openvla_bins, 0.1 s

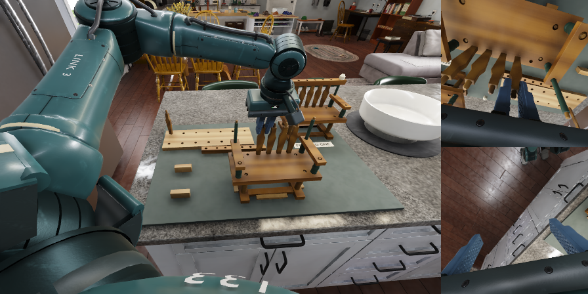R 450 90 38, 0 76 66, -81 -39 44, 110. L 117 -50 518, -2 55 83, -100 6 -6, 12. Base. Head 36 41. Camera 500, 0 -76 -65

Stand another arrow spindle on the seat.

128 128 128 128 128 128 255 128 127 127 130 128 128 52 128 128 128 128 128
